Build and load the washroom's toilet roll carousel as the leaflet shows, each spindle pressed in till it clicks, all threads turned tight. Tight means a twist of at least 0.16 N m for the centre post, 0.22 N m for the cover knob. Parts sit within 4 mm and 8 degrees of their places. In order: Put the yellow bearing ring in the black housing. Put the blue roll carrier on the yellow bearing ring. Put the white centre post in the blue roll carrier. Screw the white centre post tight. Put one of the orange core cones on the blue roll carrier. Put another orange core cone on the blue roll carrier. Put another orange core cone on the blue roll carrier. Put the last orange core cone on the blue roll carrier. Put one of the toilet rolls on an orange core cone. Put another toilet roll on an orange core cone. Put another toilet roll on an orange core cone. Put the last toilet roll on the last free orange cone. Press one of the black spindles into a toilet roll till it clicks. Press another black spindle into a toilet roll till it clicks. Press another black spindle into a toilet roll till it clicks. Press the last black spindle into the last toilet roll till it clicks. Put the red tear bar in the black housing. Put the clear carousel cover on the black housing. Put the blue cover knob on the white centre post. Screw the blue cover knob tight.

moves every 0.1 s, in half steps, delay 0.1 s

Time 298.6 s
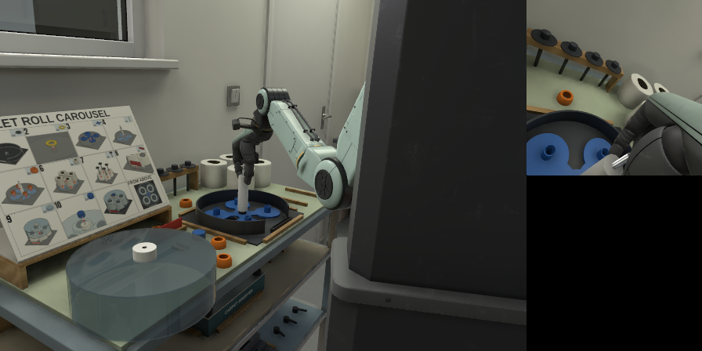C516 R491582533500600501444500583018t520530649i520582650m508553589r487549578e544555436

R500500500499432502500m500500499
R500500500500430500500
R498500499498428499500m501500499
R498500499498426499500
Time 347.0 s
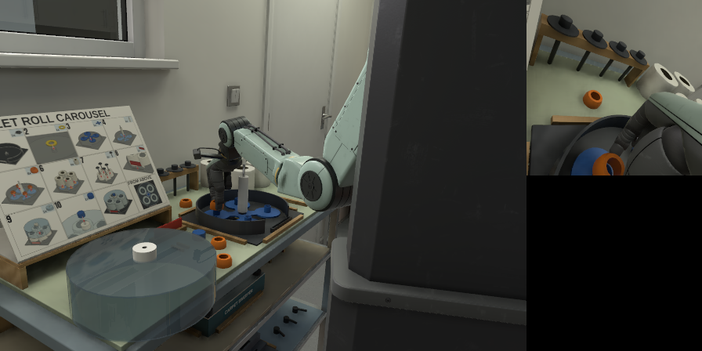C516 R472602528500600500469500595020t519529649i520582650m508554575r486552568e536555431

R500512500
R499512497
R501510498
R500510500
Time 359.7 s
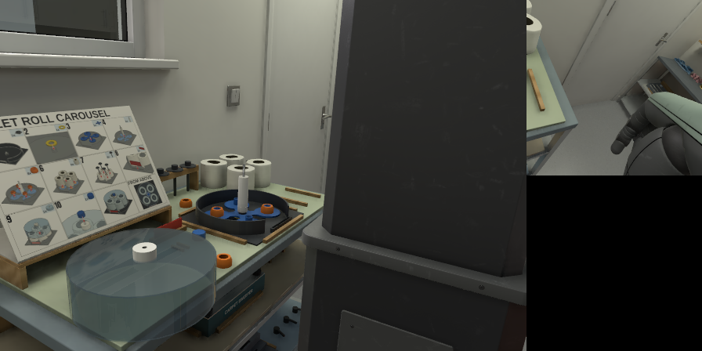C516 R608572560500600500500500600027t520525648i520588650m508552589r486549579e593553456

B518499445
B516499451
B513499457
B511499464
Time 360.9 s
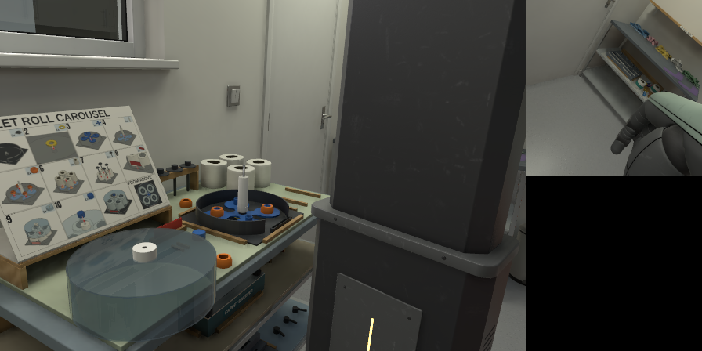C516 R652572560500600500520500598027t520525648i520588650m508552589r486549579e616553464

R501504505 B544501540
B550502543
B555502547
R499502502 B557502548
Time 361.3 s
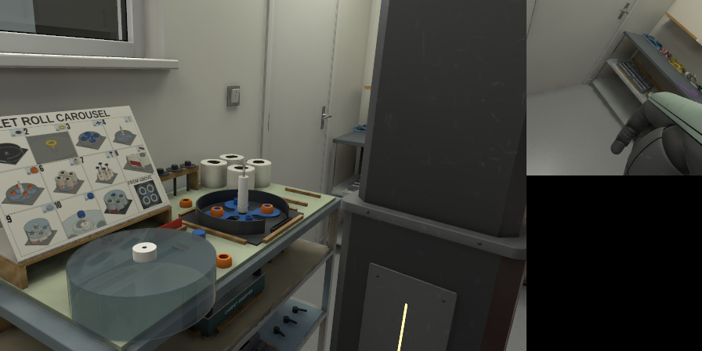C516 R647572581500600500510500600027t520525648i520588650m508552589r486549579e620553479

B559503549
B559503551
B557503548
B554502545
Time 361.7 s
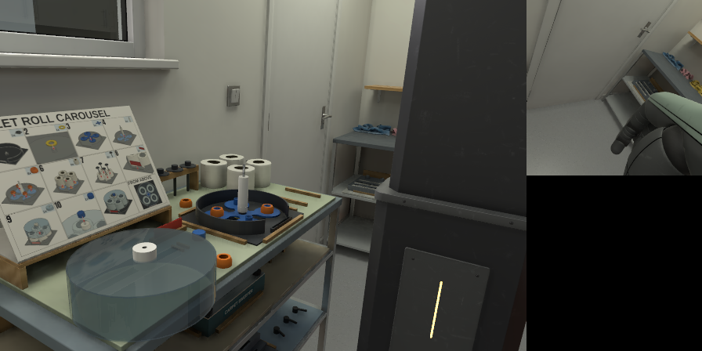C516 R634573614500600500492500600027t520525648i520588650m508552589r486549579e625553511

B550502541
B544502537
B537501531
B529501523
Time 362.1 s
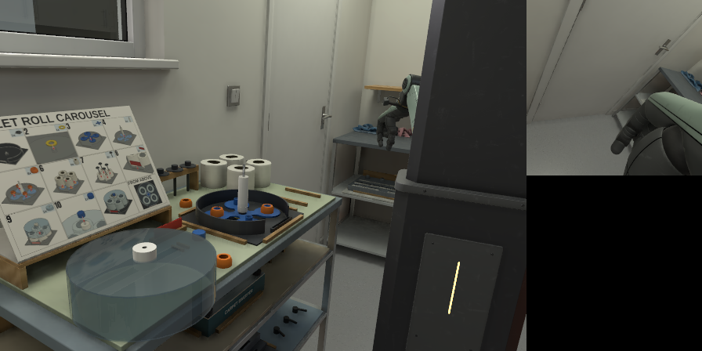C516 R621573635500600499480501598027t520525648i520588650m508552589r486549579e625553531

R500496496 B520501517
R503496495 B511501510
hold
B500501504
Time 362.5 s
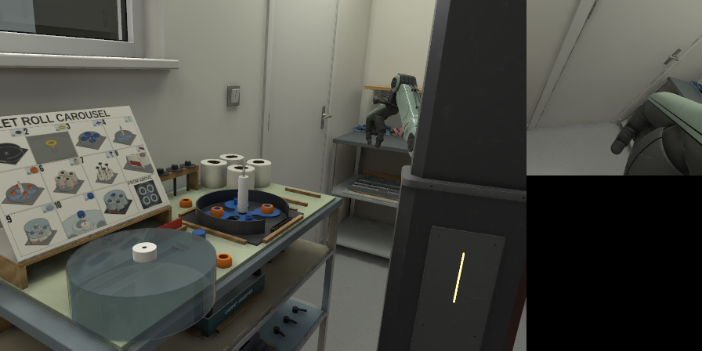C516 R616573643500600499476501597027t520525648i520588650m508552589r486549579e625553537

B499501509
B500501516
B500501522
R496502502 B500501528
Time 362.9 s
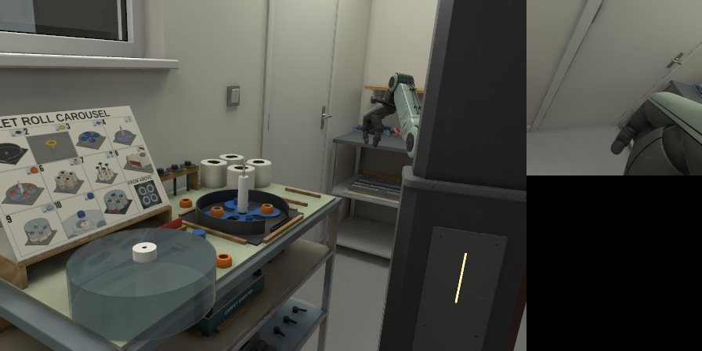C516 R610572642500600500472500596027t520525648i520588650m508552589r486549579e622553537

B500501532
B500501537
B500501541
B500501546
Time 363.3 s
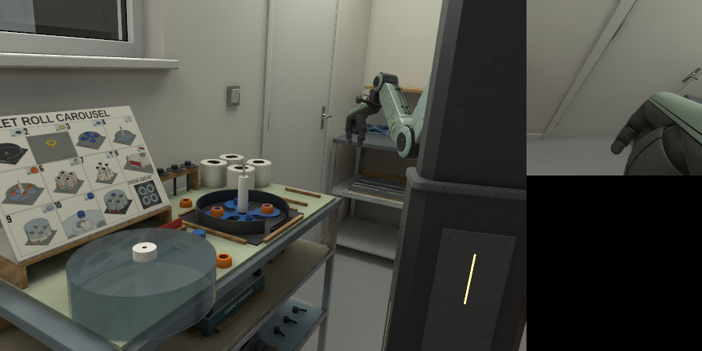C516 R591572640500600500462500593027t520525648i520588650m508552589r486549579e614553537

B500501550
R498500499 B500501554
B500501557
B499501560
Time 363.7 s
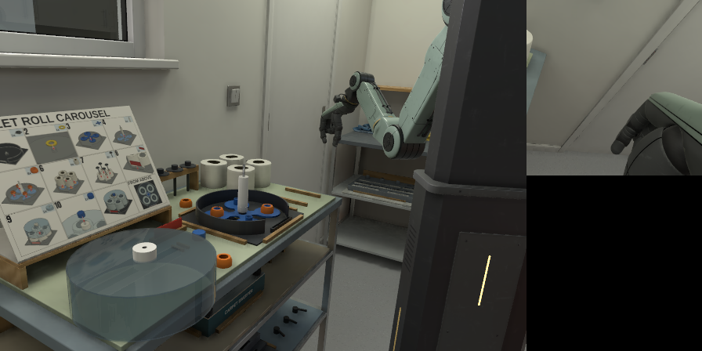C516 R563573634500600500448500585027t520525648i520588650m508552589r486549579e602553536

B499501562
B500501565
B500501566
B499501567
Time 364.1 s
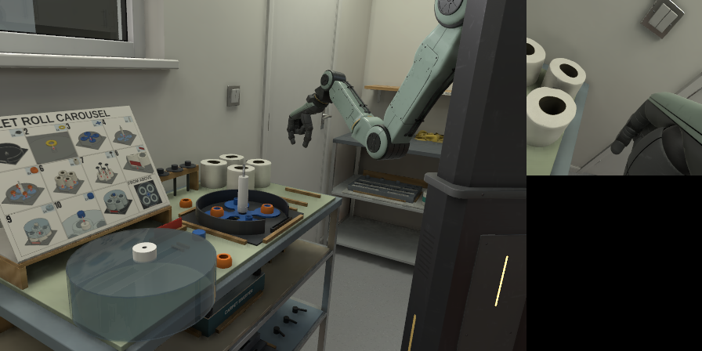C516 R531572620500600500432500573027t520525648i520588650m508552589r486549579e588553532

B499501568
B500501569
B500501568
B499501566
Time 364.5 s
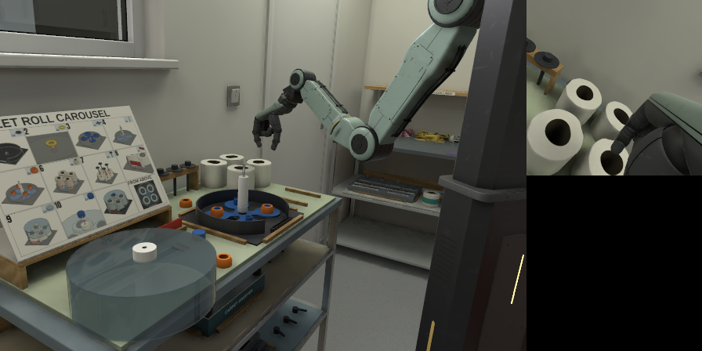C516 R501572599500600500418500557027t520525648i520588650m508552589r486549579e575553525

B499501566
B499501565
B499501562
B499501560
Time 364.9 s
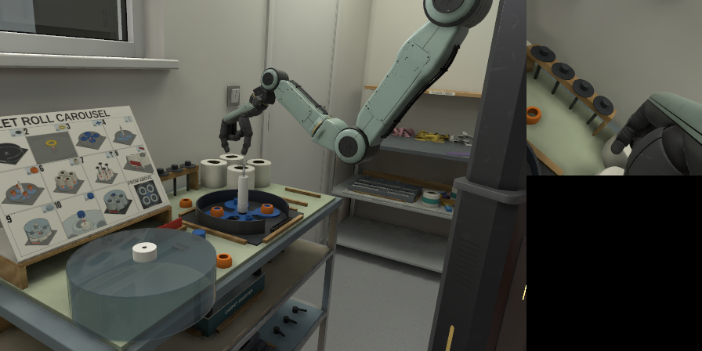C516 R477572573500600500408500540027t520525648i520588650m508552589r486549579e565553515

B499501558
B499501554
B499501549
B499501545
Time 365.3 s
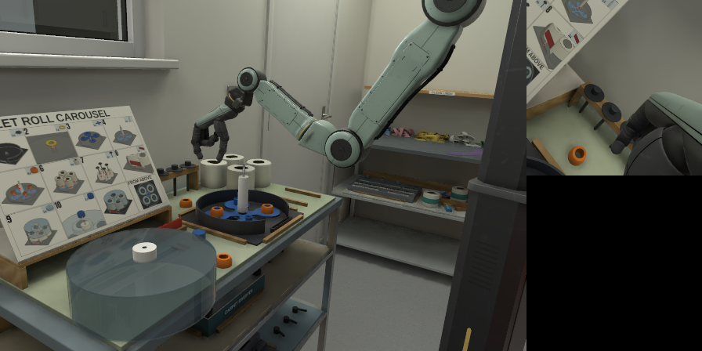C516 R460573547500600500403500523027t520525648i520588650m508552589r486549579e558553506

B499501541
B500501538
B500501532
R499500502 B499501526
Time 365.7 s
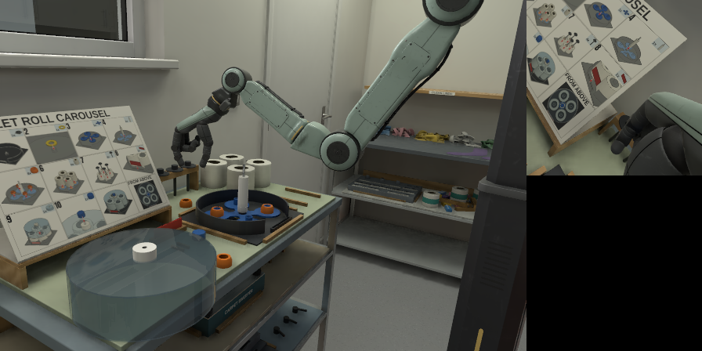C516 R452572526500600500401500510027t520525648i520588650m508552589r486549579e553553499

R501500503 B499501521
B499501517
R501498503 B499501511
R501500503
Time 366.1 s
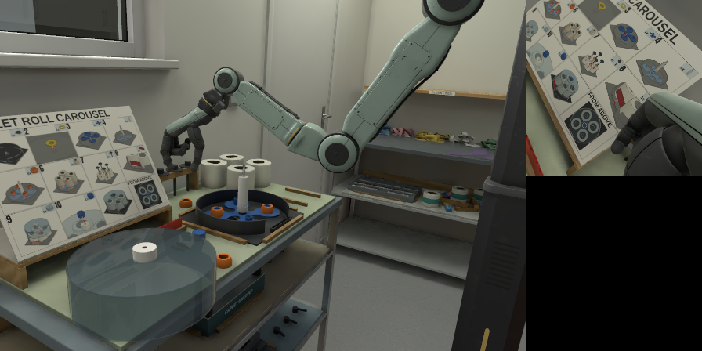C516 R449572517500600500400500504027t520525648i520588650m508552589r486549579e552553495

hold
hold
hold
hold
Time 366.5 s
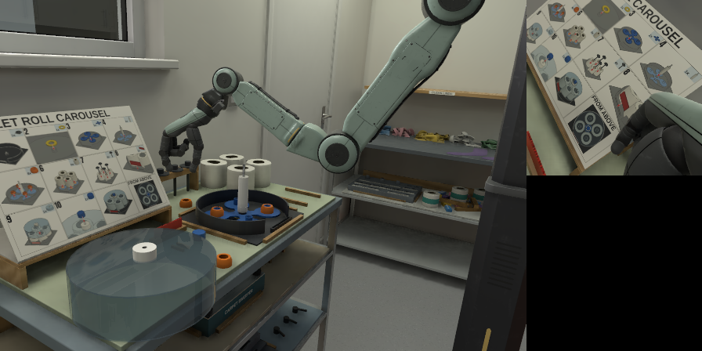C516 R449573516500600500400500504027t520525648i520588650m508552589r486549579e552553495

R497516529500496500500 B500500500
R493532559500492500500
R493544579500488500500
R492552588500486500500
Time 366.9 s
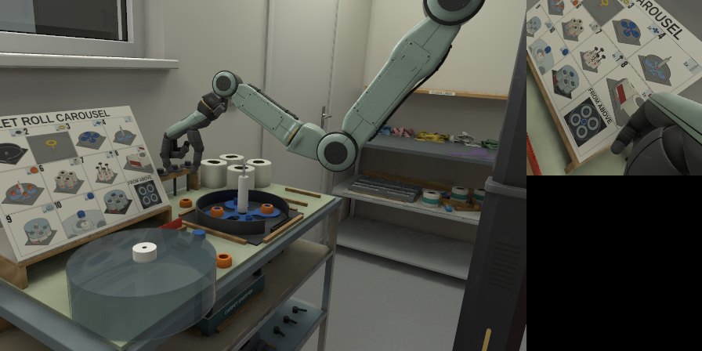C516 R448577525501600500400501500027t520525648i520588650m508552589r486549579e551551500

R491556590499486502500
R492558588501488503500
R493560579501488503500
R494562566502490501500
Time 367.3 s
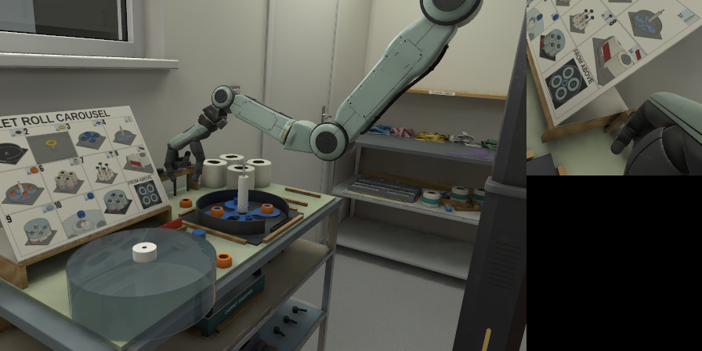C516 R446590544500600500401500489027t520525648i520588650m508552589r486549579e548546511

R497560545502494501500
R500552521
R500530504
hold
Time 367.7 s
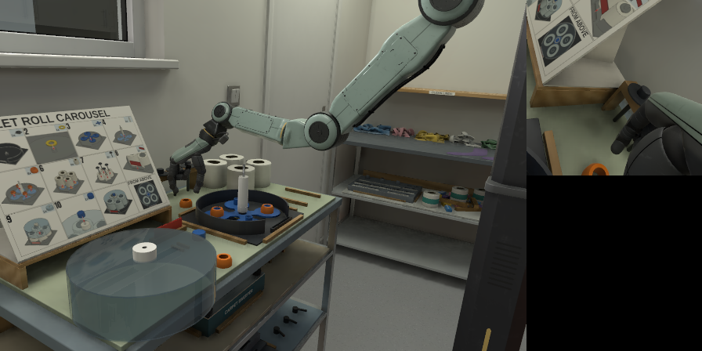C516 R445601553500600499401500485027t520525648i520588650m508552589r486549579e546543515

R501500498
hold
R500504500
R500518500
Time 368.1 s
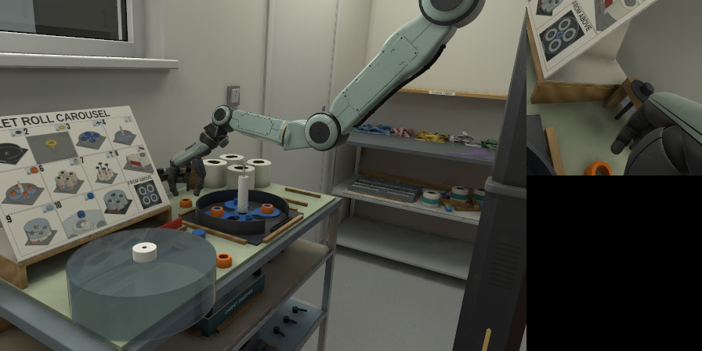C516 R445603553500600500401500485027t520525648i520588650m508552589r486549579e546543515

R500534500
R500536500
R500528500
R500516500
